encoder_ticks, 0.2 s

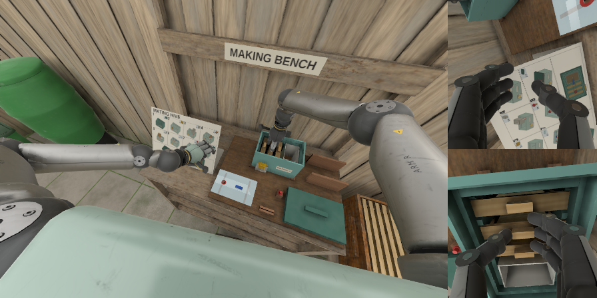R joints 88 9 -121 52 -64 16 147, 656 -144 153, 1 -2 -100, 99 -17 1, 29, tips 0 -23 145, 23 16 146, 0 24 147, -23 18 146. L joints 56 69 -93 132 -9 -44 69, 495 174 225, 67 -31 -67, -49 49 -72, 25, tips 0 22 145, 23 -21 147, 0 -21 147, -23 -21 147. Torso joints 928. Base. Head 12 54. Camera 127 16 805, 57 12 -81, 20 -98 0
3048,2152,673,2641,1322,2226,3720,29,0,-23,145,23,16,146,0,24,147,-23,18,146,2681,2835,985,3549,1942,1549,2831,25,0,22,145,23,-21,147,0,-21,147,-23,-21,147,928,0,0,2048,2180,2665

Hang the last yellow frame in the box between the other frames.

3048,2151,672,2641,1322,2225,3720,33,0,-25,145,23,18,146,0,26,147,-23,20,146,2682,2834,986,3549,1941,1550,2832,26,0,22,145,23,-21,147,0,-21,147,-23,-21,147,928,0,0,2048,2180,2665
